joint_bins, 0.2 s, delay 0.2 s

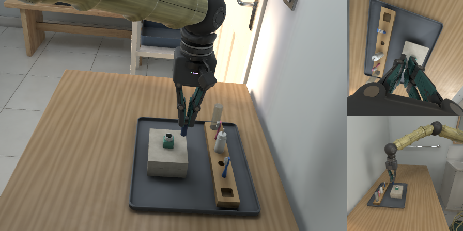R joints 110 3 58 69 -58 -71 -45, 857 142 148, 0 0 -100, -98 -18 0, 8. Torso joints 611. Base. Camera 884 -496 582, -7 82 -57, 98 15 10

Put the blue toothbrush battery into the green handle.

129 129 127 132 128 130 130 1 128 128 128 128
